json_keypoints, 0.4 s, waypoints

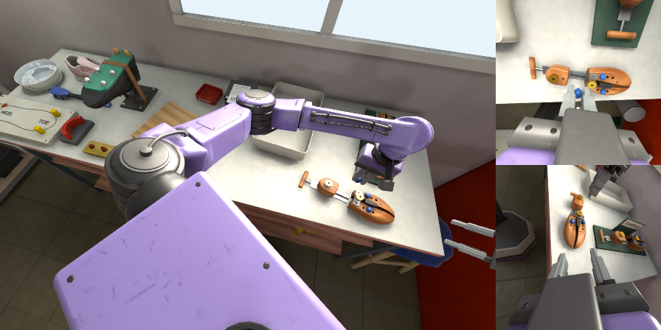R 571 -236 135, -8 83 -56, 72 44 54, 45. L 525 23 136, -2 0 -100, 33 -94 -1, 15. Base. Head 48 61. Camera 94 49 702, 32 36 -88, 75 -66 0
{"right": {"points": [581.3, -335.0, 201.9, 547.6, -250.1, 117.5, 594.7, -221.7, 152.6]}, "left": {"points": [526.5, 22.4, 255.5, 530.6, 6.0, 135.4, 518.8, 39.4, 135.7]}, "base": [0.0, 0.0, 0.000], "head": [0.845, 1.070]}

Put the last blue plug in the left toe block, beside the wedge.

{"right": {"points": [581.1, -335.1, 202.0, 547.4, -250.1, 117.7, 594.5, -221.7, 152.7]}, "left": {"points": [567.2, -59.2, 223.9, 570.6, -68.9, 103.9, 563.5, -49.8, 103.9]}, "head": [0.843, 1.069]}
